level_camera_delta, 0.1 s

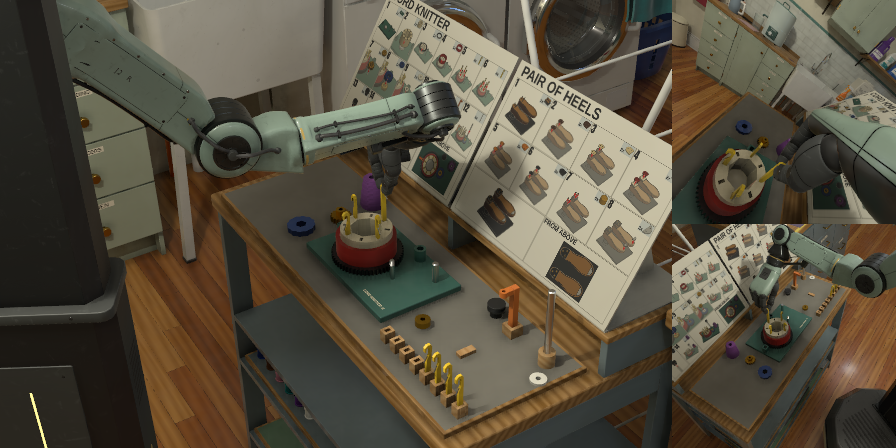R 38 1032 1641, -5 99 9, -41 -10 91, 0, tips 20 47 148, 22 66 150, 8 54 76, -14 52 67. Base. Camera 1202, -3 56 83, 100 5 0

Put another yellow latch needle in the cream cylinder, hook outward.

R500503500500500500500t501510497i502491496m500500500r500500500 B500500500
